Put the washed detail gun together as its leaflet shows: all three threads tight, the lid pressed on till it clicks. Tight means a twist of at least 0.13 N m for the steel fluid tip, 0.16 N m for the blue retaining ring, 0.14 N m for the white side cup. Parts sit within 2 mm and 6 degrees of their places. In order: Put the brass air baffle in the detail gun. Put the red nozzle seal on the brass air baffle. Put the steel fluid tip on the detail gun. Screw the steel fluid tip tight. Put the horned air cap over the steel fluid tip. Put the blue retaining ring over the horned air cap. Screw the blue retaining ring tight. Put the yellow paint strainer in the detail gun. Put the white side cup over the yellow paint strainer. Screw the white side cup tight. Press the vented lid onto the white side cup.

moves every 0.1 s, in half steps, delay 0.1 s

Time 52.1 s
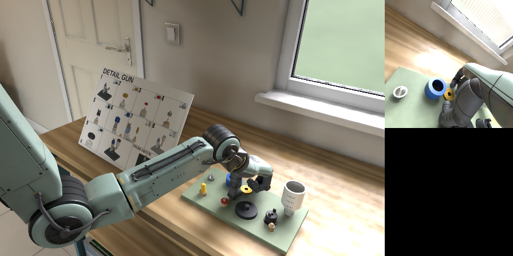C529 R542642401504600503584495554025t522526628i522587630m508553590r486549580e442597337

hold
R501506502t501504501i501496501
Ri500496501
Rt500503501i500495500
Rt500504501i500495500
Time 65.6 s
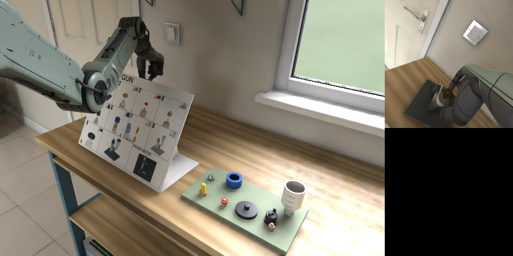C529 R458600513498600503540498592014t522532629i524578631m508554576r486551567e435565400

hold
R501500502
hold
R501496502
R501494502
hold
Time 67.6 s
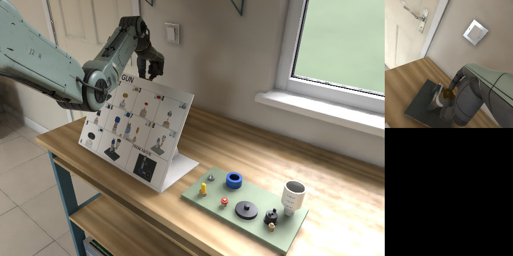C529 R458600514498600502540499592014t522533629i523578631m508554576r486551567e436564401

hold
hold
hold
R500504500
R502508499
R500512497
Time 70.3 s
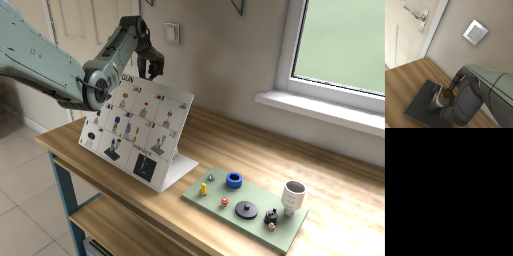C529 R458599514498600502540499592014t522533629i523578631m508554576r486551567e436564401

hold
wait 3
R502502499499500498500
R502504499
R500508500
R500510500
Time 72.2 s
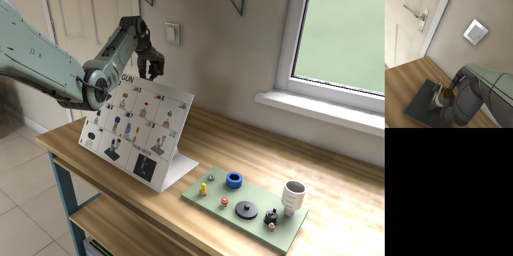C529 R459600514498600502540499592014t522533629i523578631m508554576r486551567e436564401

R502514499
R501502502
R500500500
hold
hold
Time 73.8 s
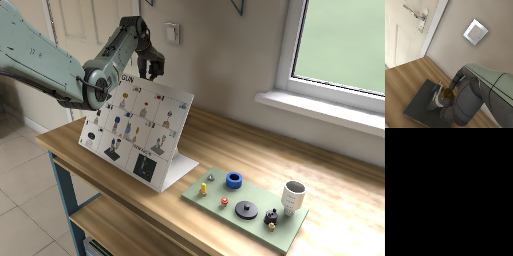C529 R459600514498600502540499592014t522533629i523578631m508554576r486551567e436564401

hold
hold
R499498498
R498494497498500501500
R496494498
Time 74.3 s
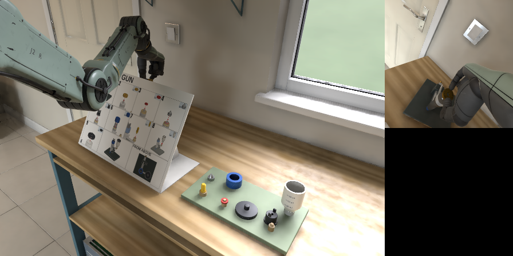C529 R458600513498600501540500592014t522533629i523578631m508554576r486551567e436564401

hold
hold
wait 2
R501500502
R500502503
R498504501502500499500
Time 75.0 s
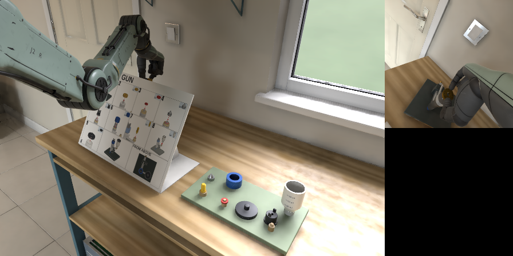C529 R458600513498600501540500592014t522533629i523578631m508554576r486551567e436564401

R500508500
R500510500
R500514500
R501500502
R500500500
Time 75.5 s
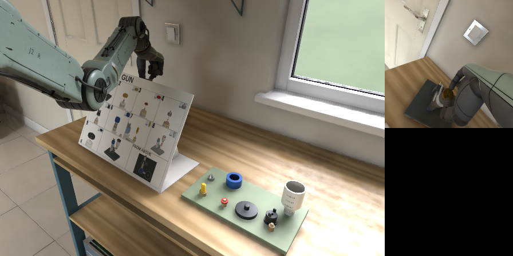C529 R458600513498600502540499592014t522533629i523578631m508554576r486551567e435564401

hold
hold
hold
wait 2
R500504500
R500508500
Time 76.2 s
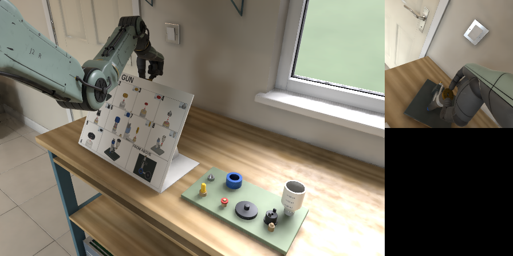C529 R458600514498600502540499592014t522533629i523578631m508554576r486551567e435564401

R500512500
R500516500
R501502502
hold
R501502502
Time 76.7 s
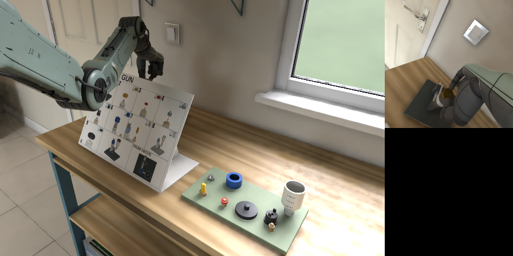C529 R458600514498600502540499592014t522533629i523578631m508554576r486551567e435564401

hold
hold
hold
hold
R499506498
R500510497
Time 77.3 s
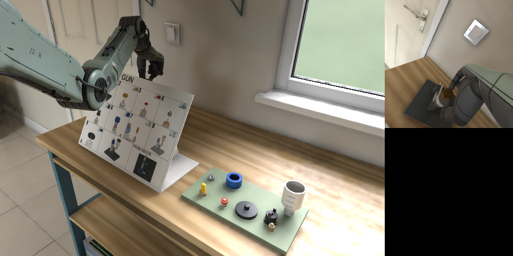C529 R458600514498600502540499592014t522533629i523578631m508554576r486551567e435564401

R500514497
R499518498497500500500
R500500500500500500500
R500500500500500500500
hold
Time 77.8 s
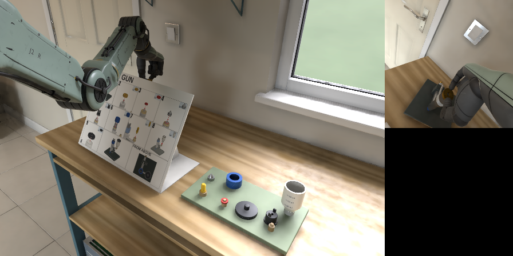C529 R458600514498600502540499592014t522533629i523579631m508554576r486551567e435564401

hold
hold
hold
R502498499497500500500
R502494499
hold
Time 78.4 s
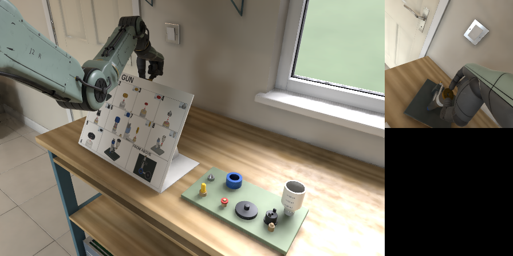C529 R458600513498600501540500592014t522533629i523579631m508554576r486551567e435564401

R500496500
hold
hold
hold
R502500499
R500502497
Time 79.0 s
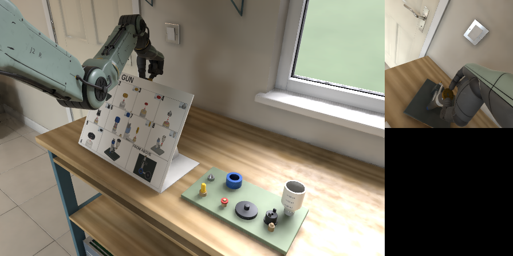C529 R458599513499600501540500592014t522533629i523578631m508554576r486551567e435564401

R500506497
R502508499
R502508499
R502512499
R500516500
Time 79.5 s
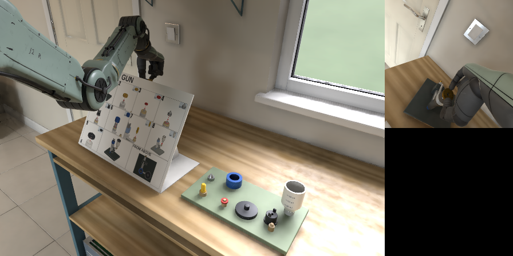C529 R458600513499600501540500592014t522533629i523579631m508554576r486551567e435564401

R500500500
hold
hold
hold
hold
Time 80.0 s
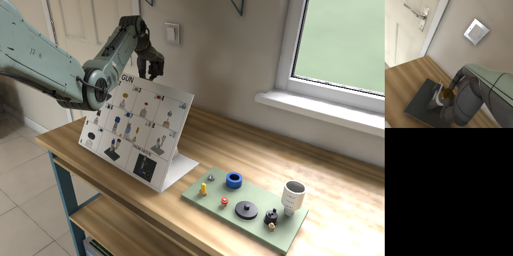C529 R458600513498600501540500592014t522533629i523579631m508554576r486551567e435564401

hold
R500504500
R502506499
R502510499
R500514500
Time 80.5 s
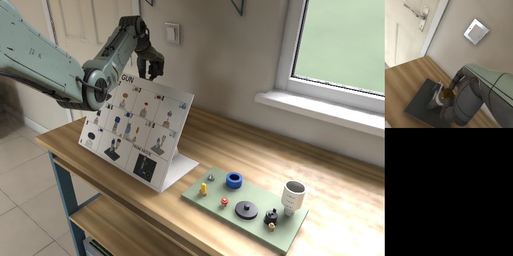C529 R459600513499600501540500592014t522533629i523579631m508554576r486551567e435564401

R501500502
hold
hold
hold
hold
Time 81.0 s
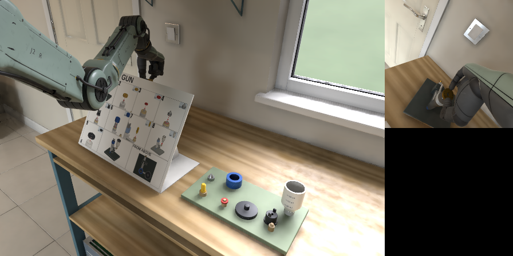C529 R459600513498600501540500592014t522533629i523579631m508554576r486551567e436564401

hold
R500502500
R499506498
R499510498500498500500
R500514500
R500500500500500500500
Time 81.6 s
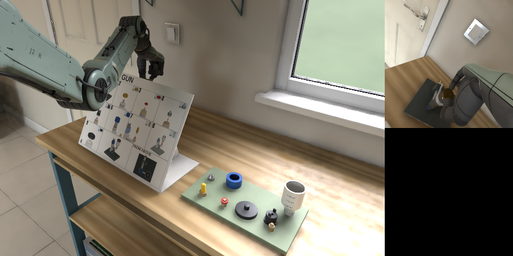C529 R459600513499600501539500592014t522533629i523579631m508554576r486551567e436564401

hold
hold
hold
hold
hold
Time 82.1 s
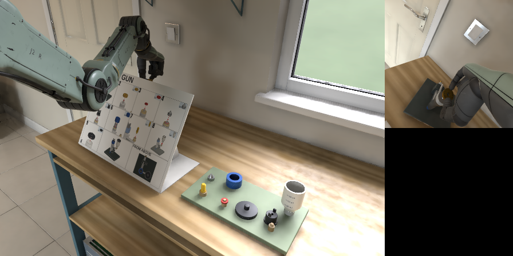C529 R459600513498600501539500592014t522533629i523579631m508554576r486551567e436564401

R498498501
R498494501
hold
hold
R500498500
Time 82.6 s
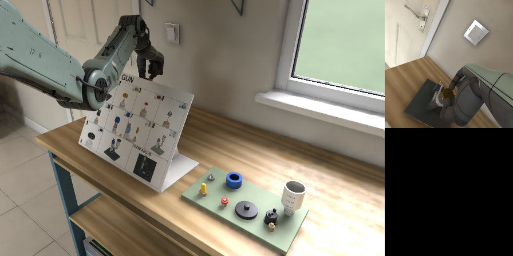C529 R458599513499600501539500592014t522533629i523578631m508554576r486551567e435564401

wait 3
R500500500497500500500
R500500500494502502500
R499500498492502503500
R499500498492500503500
R500500500494500502500
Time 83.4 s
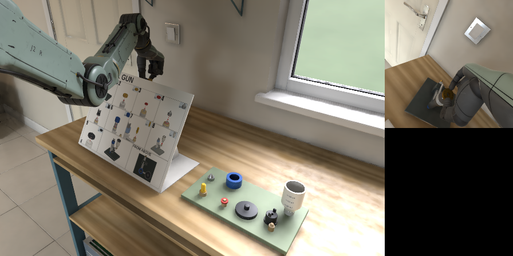C529 R458600513497600497540504592014t522533629i523578631m508554576r486551567e436562403

R500504500497500502500
R500508500
R500510500
R500500500
hold
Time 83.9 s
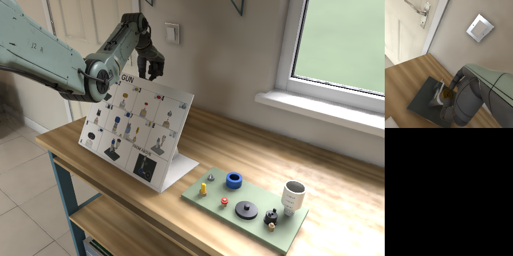C529 R458601513496600495540507592014t522533629i523578631m508554576r486551567e436560404

hold
hold
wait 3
R500502500
R500506500
R502508499
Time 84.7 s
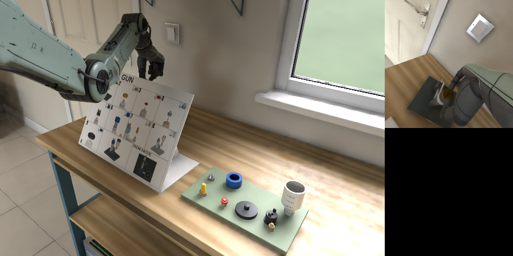C529 R458601513496600495540507592014t522533629i523578631m508554576r486551567e436560404

R502508499
R499508498
R499510498
R500510500
R502508499
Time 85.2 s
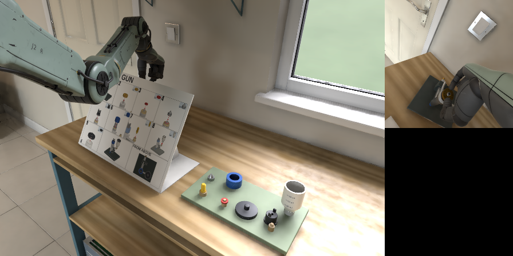C529 R458604513496600495540507592014t522533629i523578631m508554576r486551567e436561403

R502506499
hold
hold
Rt501511496
Rt500505498i501493498
Rt500500499i500500501
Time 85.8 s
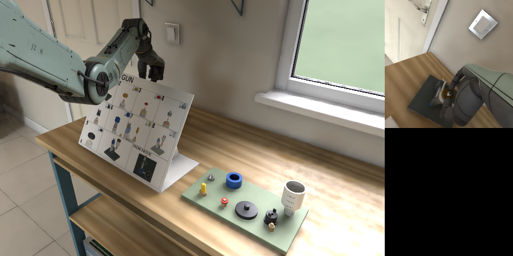C529 R458604513496600495540507592014t522533629i523578631m508554576r486551567e436561403

Rt500499500i500501500
hold
Rt500498500i500501499
Rt500498500i500502500
Rt500495500i499506500m500500501r500499501
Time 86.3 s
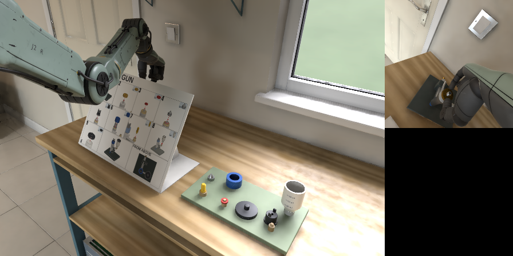C529 R458604513496600495540507592017t522531629i523580631m508554576r486551567e436561403

Rt500495500i499506499m500499506r500498506
Rt500497500m500500507
Rm500500507r500499507
Rm500500507r500499507
Rm500499506
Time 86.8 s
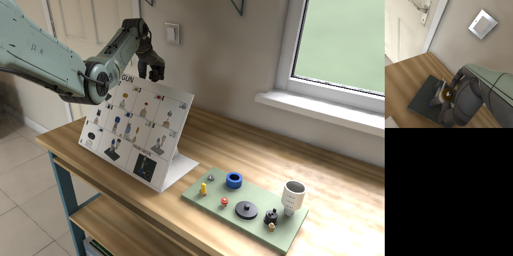C529 R458604513496600495540507592025t522526629i522586630m508554584r487549575e436561403

Rr500500503
hold
Rm500500501r500500501
R500488500
R500470500t500501500
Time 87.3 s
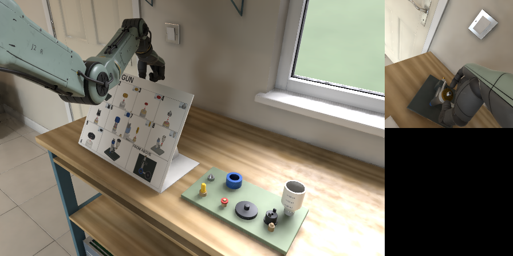C529 R458604513496600495540507592024t522526629i522586630m508553589r487548579e436561403

R499450496505500496500t500504500i500496500
R502436489511502494500t501505500i501495500
R508430474515502494500i501495500
R519428461518502491500i500497500
R525432449518504491500t500502500i500498500
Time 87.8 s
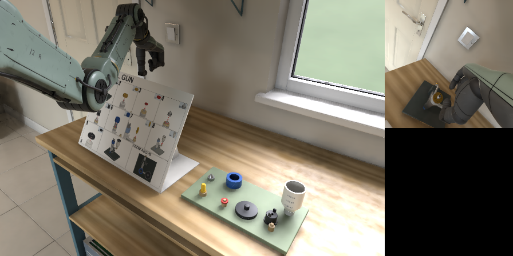C529 R459588509500600505541496591017t523531629i523581630m508553590r487548580e436565400

R530438440518506491500t500499500
R536442431518506491500t500500499i501497499m500500499r500500499
R543446421519504489500t500501500i500499500m499500500r500500501
R547452413519504489500t500502499i500498499m500500499r500500499
R551460410519506489500t500501500i500501500m500500501r500500501
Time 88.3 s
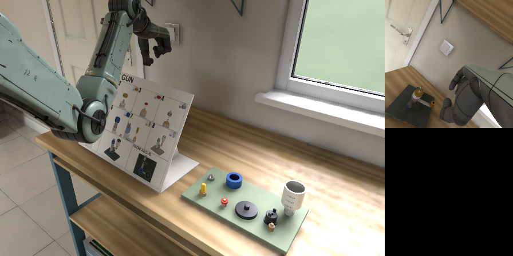C529 R469572491511597524543474586014t523532629i523578630m508553589r487548580e437577387

R552464409520508487500
R554470408519506489500
R557476408519506489500
R558484407519508489500
R559488404517508490500
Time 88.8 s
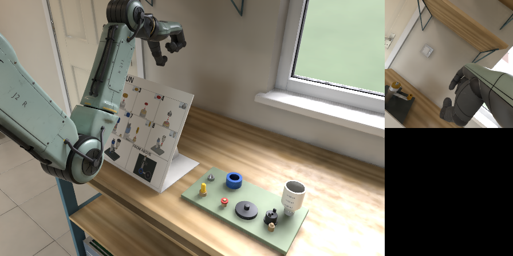C529 R486562465524587543544451575014t523533629i524579630m508553590r487548580e438591363

R559494404514506489500
R558500407513506490500
R558506407510508493500
R558512407506508495500
R555520410503508498500
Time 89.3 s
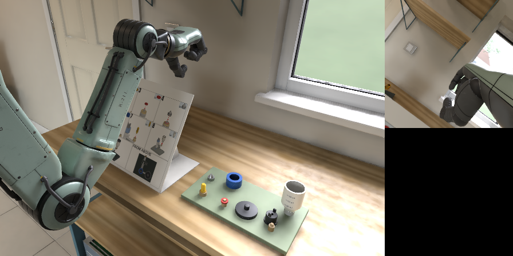C529 R502562439533580551544440566014t523533629i524579630m508553590r487548580e435598342

R553528411500508500500
R550534413497508502500
R547542413492508503500
R543550416489508506500
R539558421489508508500
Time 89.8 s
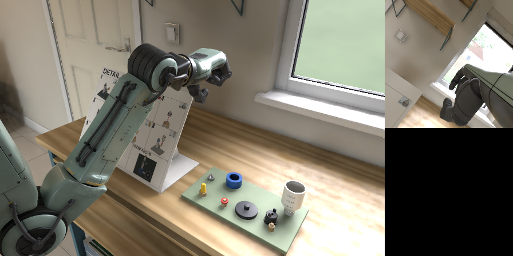C529 R515572414534582545550443565014t523533629i524579630m508553590r487548580e430600331

R534566425486508511500
R528572430484508512500
R524580438484508512500
R520586443484508512500
R514594452482508513500
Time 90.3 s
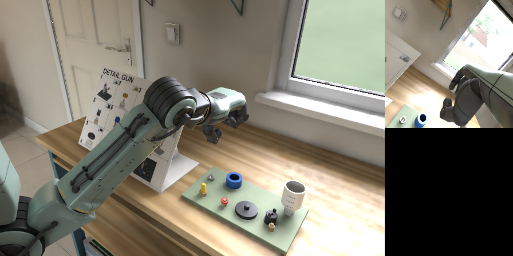C529 R523594395527591532560458568014t523533629i524579630m508553590r487548580e424600326

R511598462481506514500
R509600471482506516500
R506600478482506516500
R504588489480506517500
R506568498479508518500
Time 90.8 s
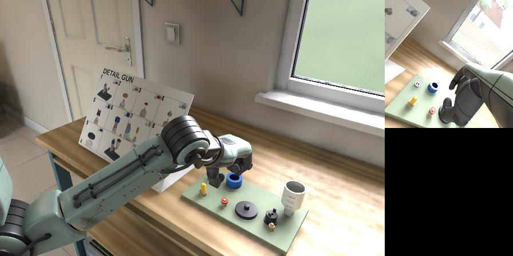C529 R524619387516597517568477570014t523533629i524579630m508553590r487548580e422600325

R506544501480506517500
R504524502485504514500
R501510502492502509500
hold
hold
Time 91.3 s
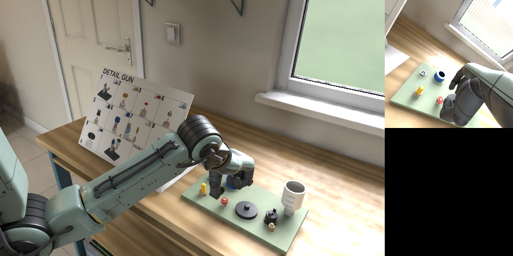C529 R525628387503600503573495569014t523533629i524579630m508553590r487548580e429600328

hold
hold
R500518500
R498536501
R498540501
R501534502
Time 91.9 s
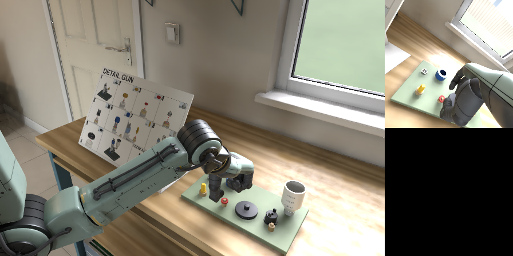C529 R524633387503600503572495569014t523533629i524579630m508553590r487548580e427600328

R501530502
R501526502
R500516500
hold
hold
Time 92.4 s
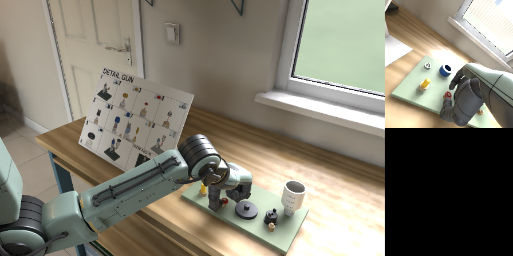C529 R525639387503600503572495569014t523533629i524579630m508553590r487548580e427600327

R500500500t500502500i500499501
R500500500500502500500t500505500i500496501
Ri500495500
R500500500i500495500
Ri501495500
